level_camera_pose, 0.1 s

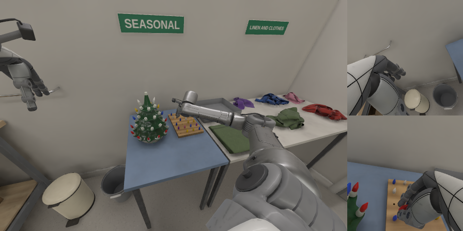R 31 468 713, -30 95 4, 13 0 99, 4, tips 17 42 133, 26 62 135, 7 61 134, -11 47 60. L -406 147 321, 0 100 0, 61 0 -80, 104, tips 9 10 133, 25 -112 135, 6 -113 135, -11 -113 131. Base. Head -37 33. Camera 591, 0 55 84, 100 0 0
R508617428470595504513500599004t500500500i500500500m500500500r500500500 L398537330500600500561500420104t500500500i500500500m500500500r500500500 B500500500 E500500

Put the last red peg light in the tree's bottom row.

R502616418460592504509500600000t500513495i498491497m500495498 L399537330500600500561500420104
